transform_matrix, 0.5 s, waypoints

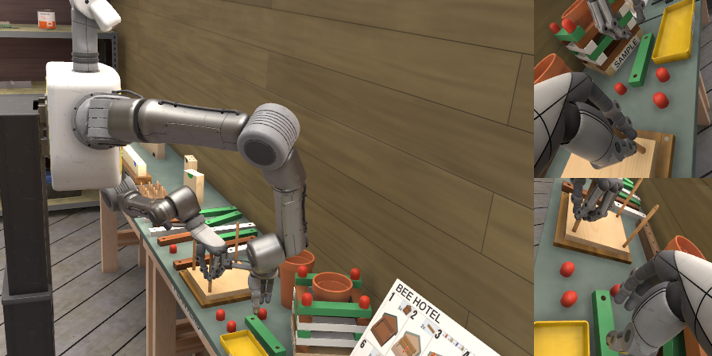R 447 -295 112, 0 0 -100, 42 91 0, 35, tips 14 25 134, 25 76 135, 6 76 135, -11 77 131. L 380 -73 86, 1 -1 -100, -71 71 -1, 0, tips 17 -40 134, 25 -54 135, 6 -58 135, -11 -51 132. Camera -37 -1546 926, 34 88 -33, 94 -34 7
right matrix: -0.908 0.420 -0.003 0.447 0.420 0.908 0.001 -0.295 0.004 0.000 -1.000 0.112; gripper: 0.035; thumb: 0.014 0.025 0.134; index: 0.025 0.076 0.135; middle: 0.006 0.076 0.135; ring: -0.011 0.077 0.131
left matrix: -0.705 -0.709 0.008 0.380 -0.709 0.705 -0.012 -0.073 0.003 -0.014 -1.000 0.086; gripper: 0.000; thumb: 0.017 -0.040 0.134; index: 0.025 -0.054 0.135; middle: 0.006 -0.058 0.135; ring: -0.011 -0.051 0.132

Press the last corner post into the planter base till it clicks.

right matrix: -0.908 0.419 -0.002 0.445 0.419 0.908 0.001 -0.294 0.002 0.000 -1.000 0.113; thumb: 0.014 0.024 0.133
left matrix: -0.706 -0.708 0.001 0.380 -0.708 0.706 -0.003 -0.073 0.002 -0.003 -1.000 0.088; gripper: 0.006; thumb: 0.016 -0.036 0.133; index: 0.025 -0.058 0.134; middle: 0.006 -0.062 0.134; ring: -0.011 -0.056 0.132
